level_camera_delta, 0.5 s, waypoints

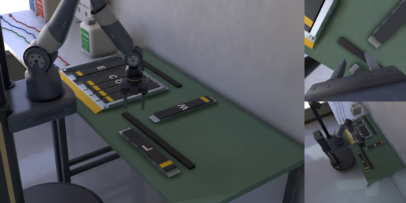R -59 945 1590, 0 100 0, 100 0 0, 59. Base. Camera 1026, 1 50 87, 100 -2 0

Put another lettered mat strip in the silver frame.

R561500316500445500500
